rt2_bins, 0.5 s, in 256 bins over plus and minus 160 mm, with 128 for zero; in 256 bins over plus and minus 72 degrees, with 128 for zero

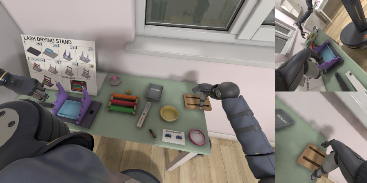R 627 -17 47, 0 0 -100, 89 45 0, 96, tips 15 -13 123, 24 106 124, 6 106 125, -10 40 66, -21 40 59. L 161 614 123, 25 3 -97, -33 94 -6, 18, tips 15 -31 125, 24 -63 126, 7 -63 125, -10 -40 66, -21 -39 59. Base. Head 33 51. Camera 114 41 611, 52 34 -78, 54 -84 0

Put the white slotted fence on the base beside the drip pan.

0 130 127 107 128 128 128 0 128 128 128 128 128 128 128 128 128 128 128 128 128 128 128 128 128 128 128 128 128 208 128 128 128 128 128 128 128 128 128 128 128 128 128 128 128 128 128 128 128 128
